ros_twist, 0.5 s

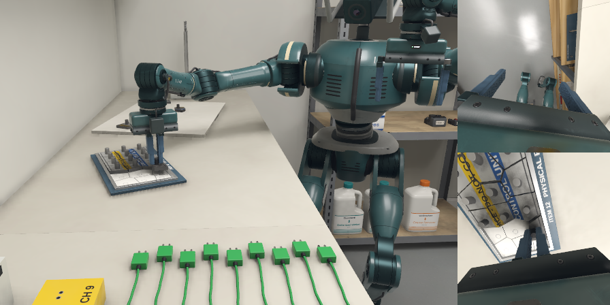R 567 -445 46, 0 0 -100, -68 74 0, 11. L 481 129 226, 0 0 -100, 0 -100 0, 110. Base. Camera 1433 73 391, -89 -33 -31, -35 94 0

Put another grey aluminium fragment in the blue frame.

right_twist: {linear: {x: -0.005, y: 0.000, z: -0.019}, angular: {x: 0.00, y: 0.00, z: 0.00}}
right_gripper: {position: 0.000}
left_twist: {linear: {x: 0.000, y: 0.000, z: 0.000}, angular: {x: 0.00, y: 0.00, z: 0.00}}
left_gripper: {position: 0.110}
cmd_vel: {linear: {x: 0.000, y: 0.000}, angular: {z: 0.000}}
